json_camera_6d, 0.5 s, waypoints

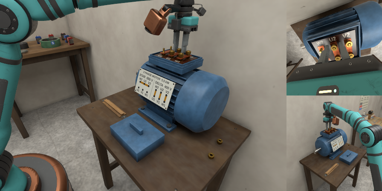R 150 -192 663, 1 85 52, 60 41 -69, 32. Base. Camera 489, -1 -86 -52
{"arm": {"position": [0.150, -0.192, 0.663], "rotation": [0.799, -0.320, 0.509, 0.602, 0.409, -0.686], "gripper": 0.032}, "base": [0.000, 0.000, 0.000]}

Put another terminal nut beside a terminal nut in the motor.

{"arm": {"position": [0.128, -0.205, 0.635], "rotation": [0.119, -0.517, 0.848, 0.993, 0.053, -0.107], "gripper": 0.032}, "base": [0.000, 0.000, 0.000]}
